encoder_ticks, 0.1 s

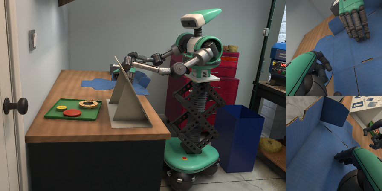R joints 56 28 -50 87 74 -69 -48, 541 -32 854, 15 2 -99, 9 100 3, 96, tips 13 -14 122, 21 104 125, 4 104 125, -12 107 122, -28 105 102. L joints 64 19 -22 50 74 -84 -68, 641 161 886, 4 -18 -98, -26 95 -18, 30, tips 16 -16 107, 16 -78 107, 6 -43 74, -10 -40 66, -21 -39 59. Torso joints 237. Base. Camera 854 1798 1303, -22 -93 -28, -98 20 8
2685,2369,1483,3041,2891,1262,1503,96,13,-14,122,21,104,125,4,104,125,-12,107,122,-28,105,102,2772,2262,1794,2613,2888,1089,1270,30,16,-16,107,16,-78,107,6,-43,74,-10,-40,66,-21,-39,59,237,0,0,2048

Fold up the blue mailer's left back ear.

2676,2366,1483,3023,2897,1269,1486,96,15,-11,123,21,104,125,4,105,126,-12,107,122,-28,105,102,2799,2249,1790,2549,2894,1083,1214,30,16,-16,107,16,-78,107,6,-43,74,-10,-40,66,-21,-39,60,236,0,0,2048
